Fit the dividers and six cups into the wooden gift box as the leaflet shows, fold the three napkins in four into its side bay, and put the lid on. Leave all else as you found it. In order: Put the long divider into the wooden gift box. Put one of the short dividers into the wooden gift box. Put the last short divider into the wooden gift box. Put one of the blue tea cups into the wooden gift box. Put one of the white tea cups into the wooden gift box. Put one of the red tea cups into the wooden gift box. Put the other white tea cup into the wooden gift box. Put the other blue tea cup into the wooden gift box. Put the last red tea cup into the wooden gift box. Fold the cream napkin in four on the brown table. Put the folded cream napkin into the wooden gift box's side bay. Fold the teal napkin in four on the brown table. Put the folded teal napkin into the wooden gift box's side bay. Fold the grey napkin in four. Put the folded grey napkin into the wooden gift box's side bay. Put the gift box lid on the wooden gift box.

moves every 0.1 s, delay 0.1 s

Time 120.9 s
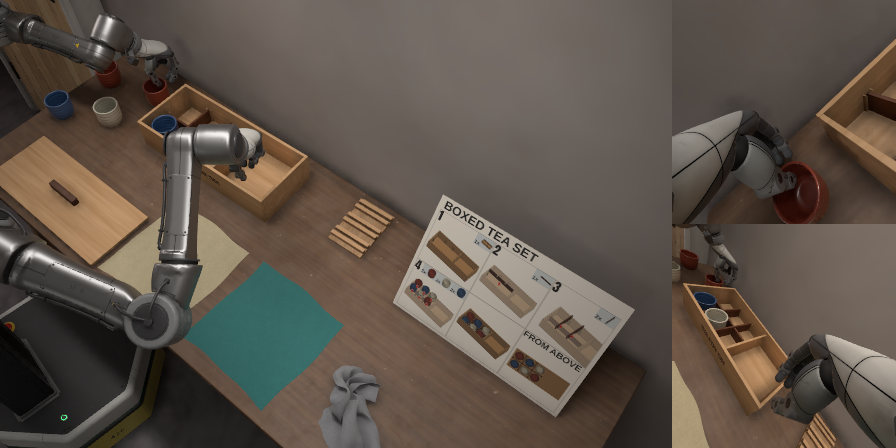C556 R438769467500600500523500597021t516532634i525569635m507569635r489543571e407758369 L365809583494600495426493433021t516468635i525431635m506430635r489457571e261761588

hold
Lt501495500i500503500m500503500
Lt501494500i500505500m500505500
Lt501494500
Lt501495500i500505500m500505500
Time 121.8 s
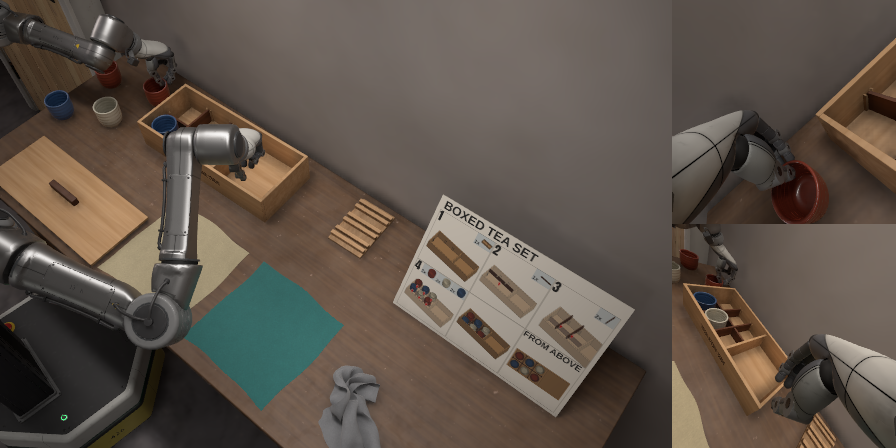C556 R438769467500600500523500597021t516532634i525569635m507569635r489543571e407758369 L365808583494600495426493433001t517458635i525440636m506440635r489457571e261761588

Lt500499500i500502500m501500500
Lt501489497i499503498m500502498r500500499
Lt502481494i498506497m500505496r500500497
Lt502478491i498509495m499509495
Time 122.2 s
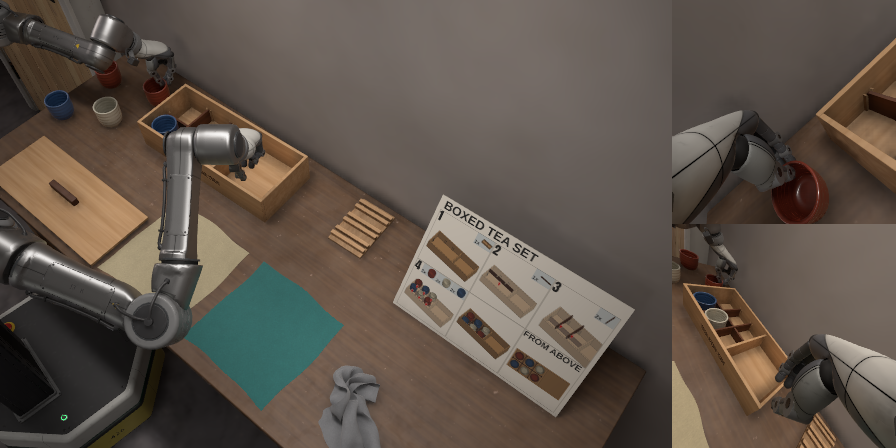C556 R438769467500600500523500597021t516532634i525569635m507569635r489543571e407758369 L365809583494600495426493433000t517457634i525442635m507442635r489457571e261761588

Lt502480492i498511495r500500497
Lt501481493r500500497
L498497499t501481493r500500497e501495501
L498494499t501481492r500500497e501495501
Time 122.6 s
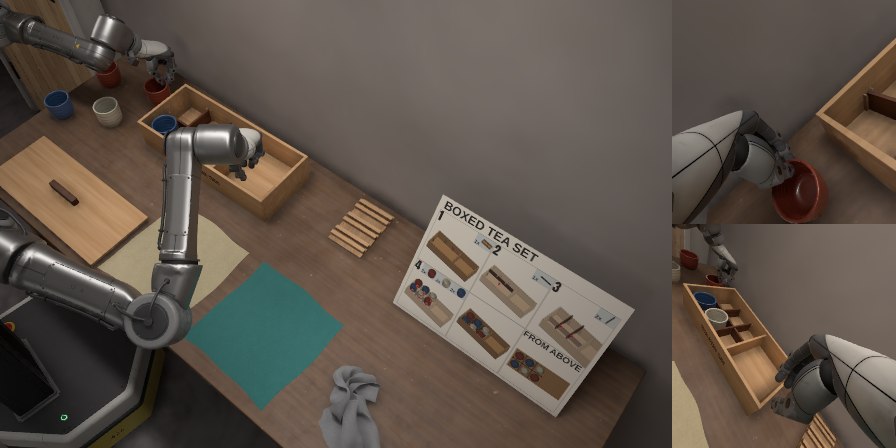C556 R438769467500600500523500597021t516532634i525569635m507569635r489543571e407758369 L365808583494600495426493433000t518455634i526442635m507443634r489457566e261760588

L499492500t501481492r500499497e503497500
L499491500t501481492r500499497e502497500
L499491500t501481492r500499497e503496500
L499491500t501481492i497510496r500499498e501495501
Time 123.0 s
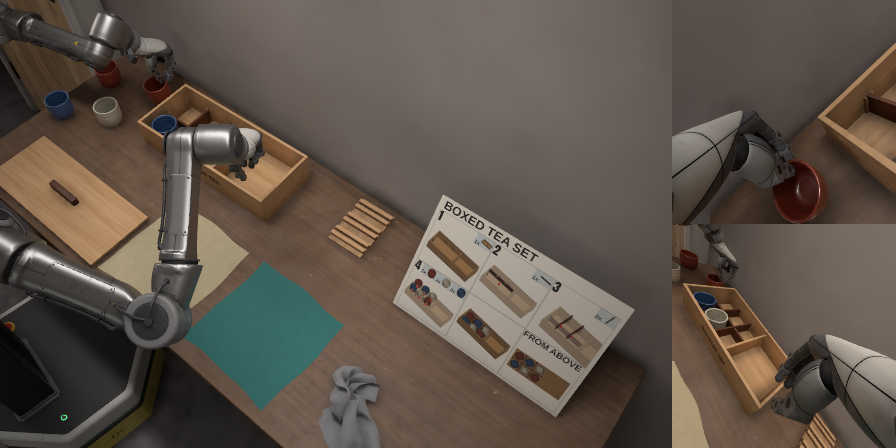C556 R438769467500600500523500597021t516532634i525569635m507569635r489543571e407758369 L365806583494600495426493433000t518455634i526442635m507443634r489456563e261758588

L498491500t501481492
L498492500t501481492r500498499
L499493500t501481492
L499496500t501481492
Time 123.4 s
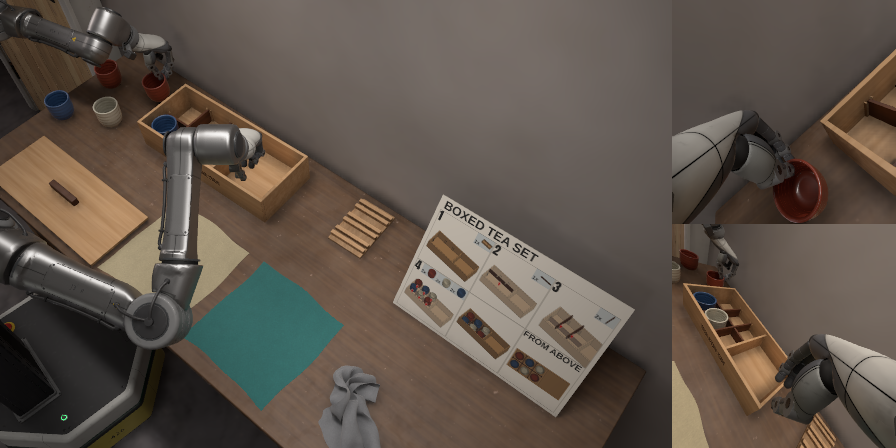C556 R438769467500600500523500597021t516532634i525569635m507569635r489543571e407759369 L365803583494600495426493433000t518455634i525441635m507443634r489454561e261756589

Lt500481492m500507496
Lt500481492
Lt500481492
Lt500481492
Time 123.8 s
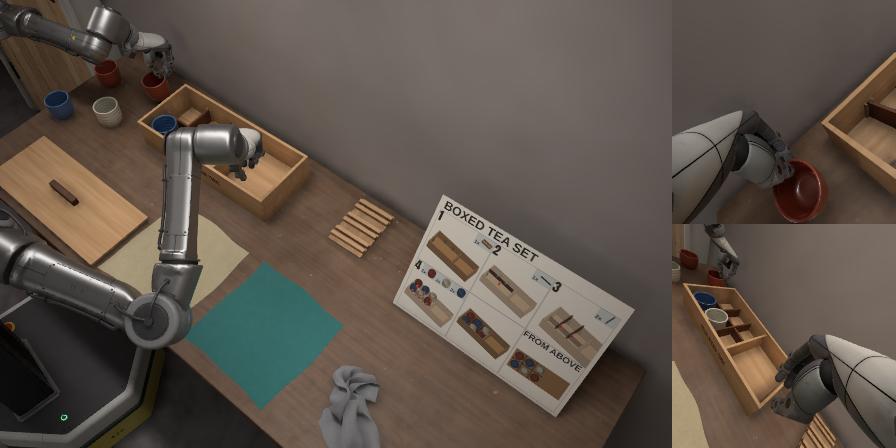C556 R438769467500600500523500597021t516532634i525569635m507569635r489543571e407759369 L365802583494600495426493433000t518455634i525441635m507442634r489453560e261756589

L499496500t500481492
L499491500t500481492
L499485500t500481492
L498480500t500481492
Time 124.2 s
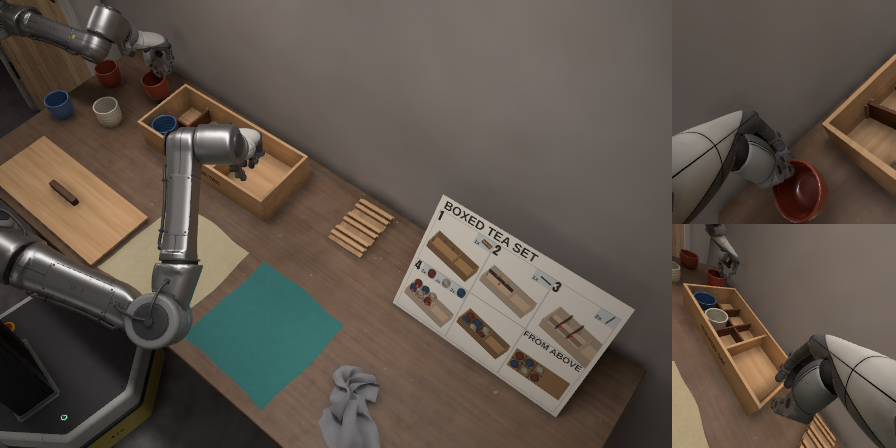C556 R438769467500600500523500597021t516532634i525569635m507569635r489543571e407759369 L365800583494600495426493433000t518455634i525441635m507442634r489453560e261754589

L498475499t500481492
L499473499t500481492
L500473499t499481492
L500472499t499481492
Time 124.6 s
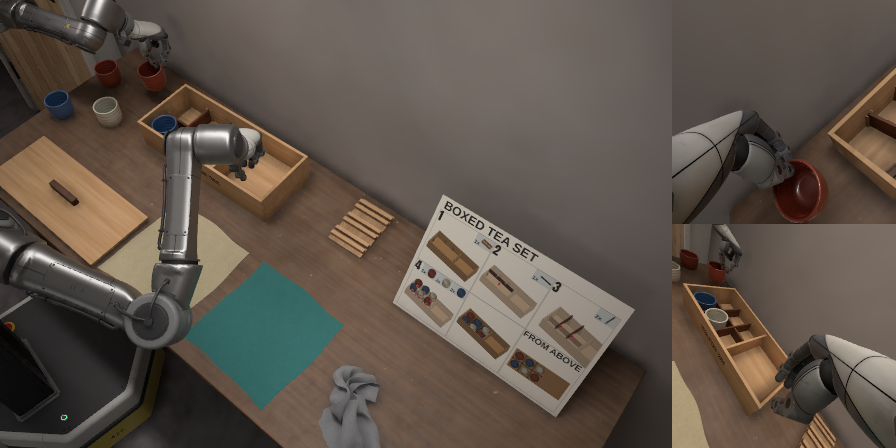C556 R438769467500600500523500597021t516532634i525569635m507569635r489543571e407759369 L365788583495600495426493433000t518455634i525441635m507442634r489453560e262749589

L501476496t499481492
L504479493t499481492
L507484489500499500500t499481492
L509489485t499481492
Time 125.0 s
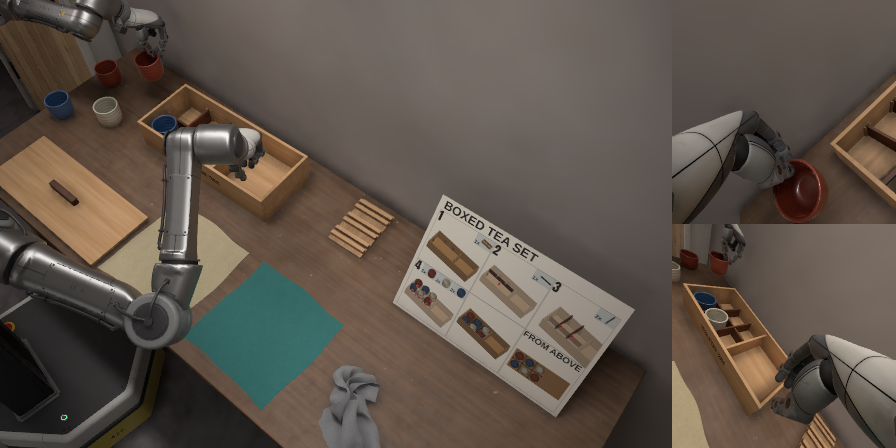C556 R438769467500600500523500597021t516532634i525569635m507569635r489543571e407759369 L367780581495600495426493433000t518455634i525441635m507442634r489453560e265745589

L511494482500499500500t499481492e520497495
L513497480500498500500t499481492e522496494
L515498478500498500500t499481492
L515499477500498500500t499481492i499510496
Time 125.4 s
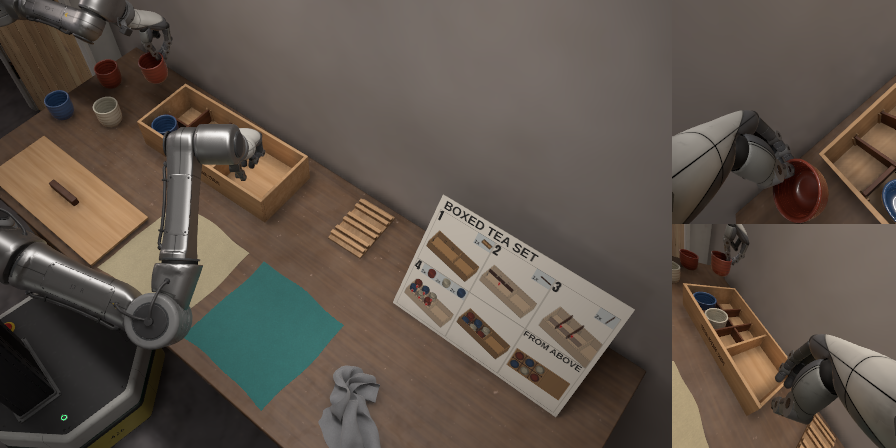C556 R438769467500600500523500597021t516532634i525569635m507569635r489543571e407758369 L373778572494600495428493431000t518455634i525441635m507442634r489453560e274743586

L515498478t499481492m499507497
L514499478500498500500t499481492
L514498478t499481492
L514498477500499500500t499481492m499508496
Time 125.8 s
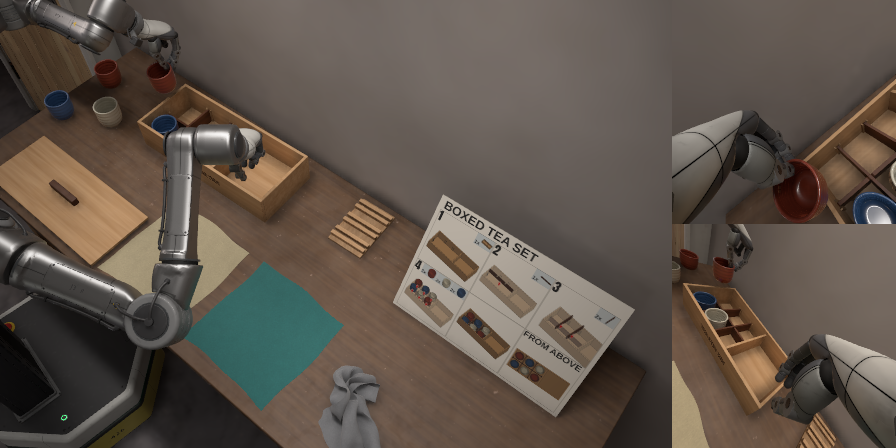C556 R438769467500600500523500597021t516532634i525569635m507569635r489543571e407758369 L379778563494600495430493429000t518455634i526442635m507442635r489453560e284744582

L515499477500498500500t499481492
L515499478t499481491
L514499478500498499500t499481491
L514499478t498481492
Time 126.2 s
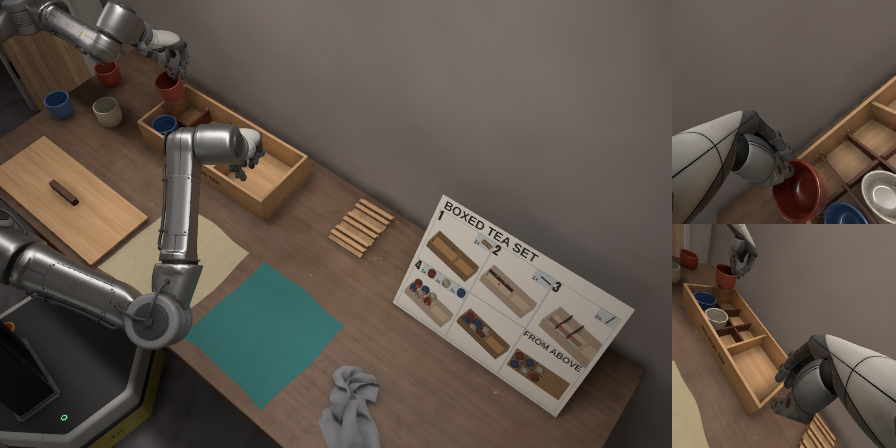C556 R439769467500600500523500597021t516532634i525569635m507569635r489543571e407758369 L386778553494600495432493427000t518455634i526442635m507442634r489453560e294744577

L514498478500499500500t498481492e521498486
L514498478500498500500t498481492e522495485
L514499478t499481492i497509497
L515499478500498499500t498481492
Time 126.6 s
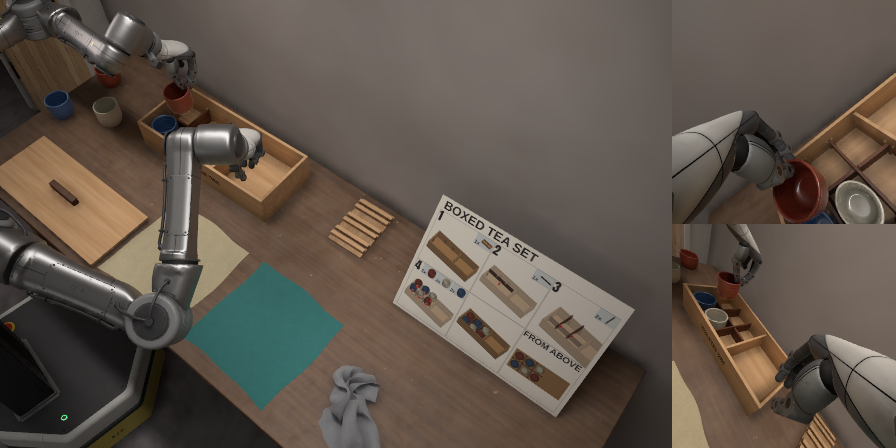C556 R438769467500600500523500597021t516532634i525569635m507569635r489543571e407758369 L393778544495600495434493425000t518455634i526442635m507442634r489453560e303743571

L515498478t498481492
L514498478500498500500t498480492
L514498477t498480492
L514499477500499499500t498480492m499507497
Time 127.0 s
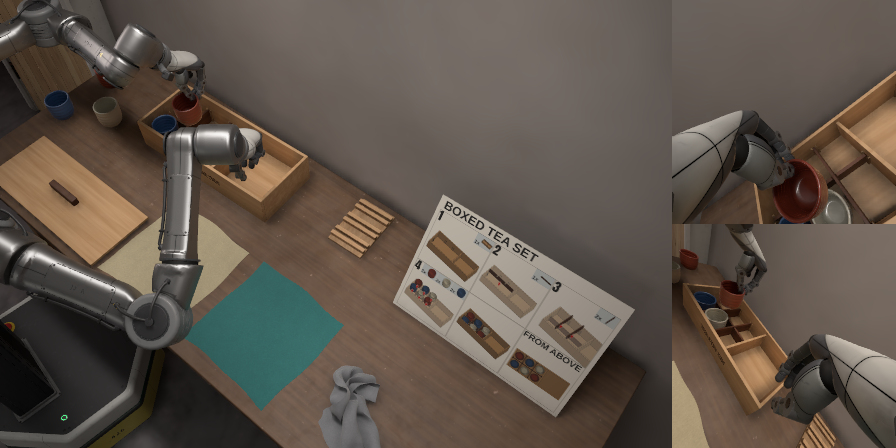C556 R439769467500600500523500597021t516532634i525569635m507569635r489543571e407758369 L401778533495600495436493424000t518455634i525442635m507442634r489453560e312742563

L514499478500498499500t498480492i498510496
L514498479t498481492
L513500479500498500500t498481492e517497479
L511504482t498480492e516497481
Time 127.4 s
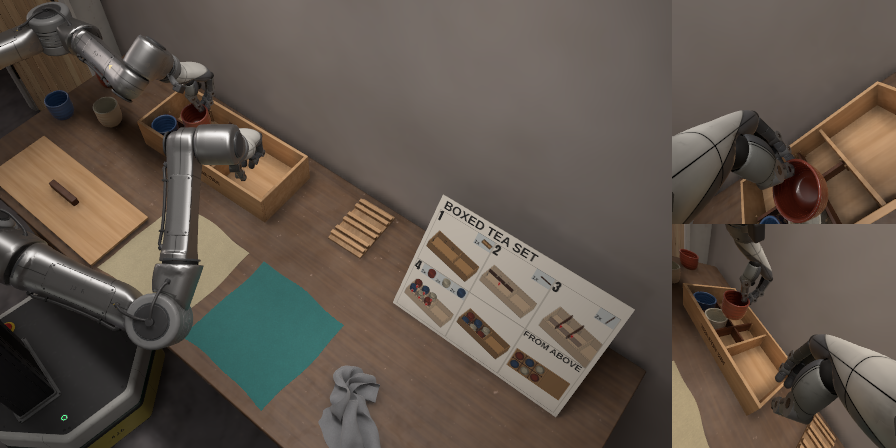C556 R439769467500600500523500597021t516532634i525569635m507569635r489543571e407758369 L407778524495600495437493422000t518455634i525442635m507442635r489453560e319742554

L508508486500499499500t498480492i498509496
L505514491t498480492
L502519496t498480491
L499521498t498481491
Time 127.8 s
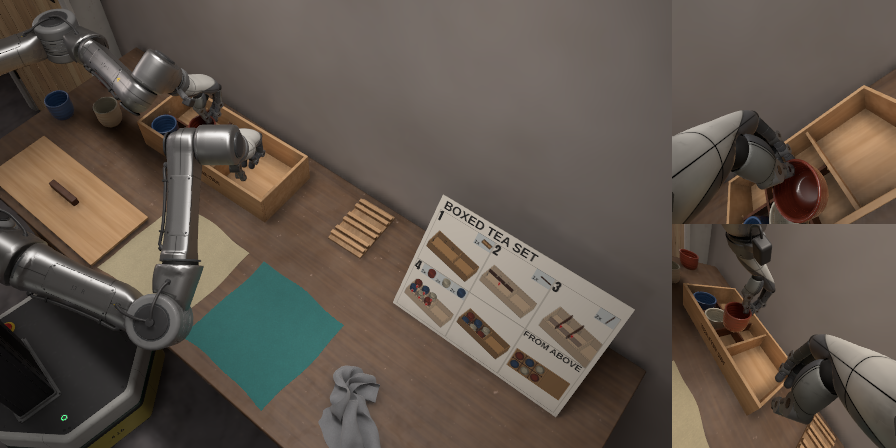C556 R438769467500600500523500597021t516532634i525569635m507569635r489543571e407758369 L411784519495600495439493421000t518455634i526442635m507442635r489453560e322744550

L498519500t498481491
L498515500t498481492
L498508500t498481492
Lt498480492
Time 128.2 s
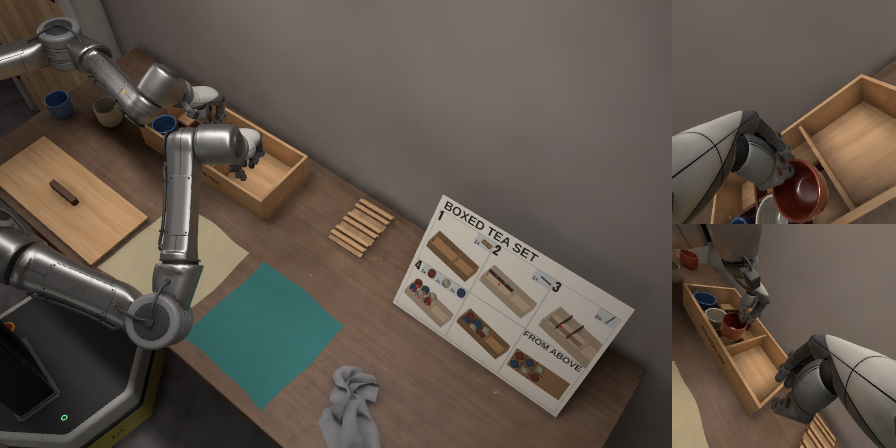C556 R438769467500600500523500597021t516532634i525569635m507569635r489543571e407758369 L411791519496600495439493421000t518455633i526442635m507443635r489453560e322749550

Lt498480492
Lt497480492
L499499500t497480492
Lt497480492
Lt497480492
Lt497480492
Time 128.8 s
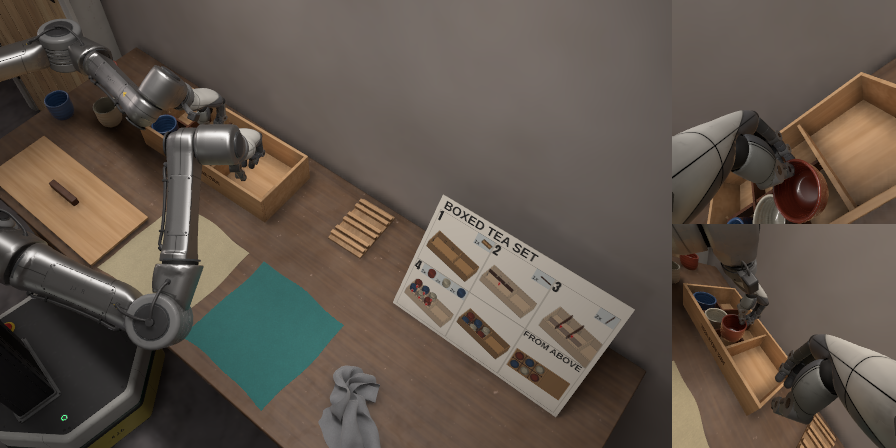C556 R438769467500600500523500597021t516532634i525569635m507569635r489543571e407758369 L411792519496600495439493421000t518455634i526442635m507442635r489453560e322749550

L498498500t497480492
Lt497480491
L498499500t497480491
L498501500t497480491
L497504500t497481492
L496507499t497481492
